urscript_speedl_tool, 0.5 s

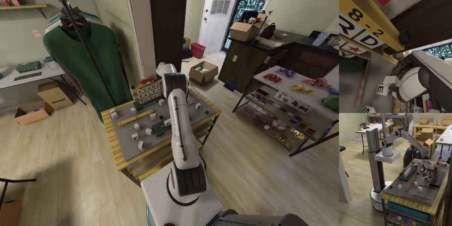R 46 654 912, 46 89 0, -4 2 100, 21, tips 21 43 176, 34 86 177, 9 86 177, -15 60 80, -31 59 72. Base. Head -31 49. Camera 804, 0 75 66, 100 0 0

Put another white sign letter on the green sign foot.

speedl(in_tool([0.005, -0.110, -0.042, 0.31, 0.03, 0.63]), a=5)
rq_move(243)
set_thumb([0.000, 0.000, 0.000])
set_index([0.000, 0.000, 0.000])
set_middle([0.000, 0.000, 0.000])
set_ring([0.000, 0.000, 0.000])
set_little([0.000, 0.000, 0.000])
set_base([0.000, 0.000, 0.000])
set_head([0.00, 0.00])
